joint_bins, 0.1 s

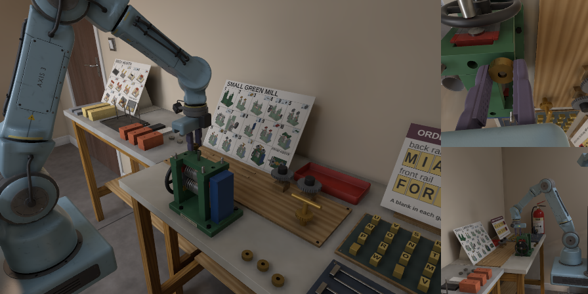R joints 1 18 -14 113 -9 58 47, 481 -88 1032, 0 1 -100, 99 16 1, 23. Torso joints 517. Base. Camera 0 -670 1369, 64 64 -42, 71 -71 -1

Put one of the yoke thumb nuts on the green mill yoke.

121 129 118 127 132 129 166 0 128 128 128 128
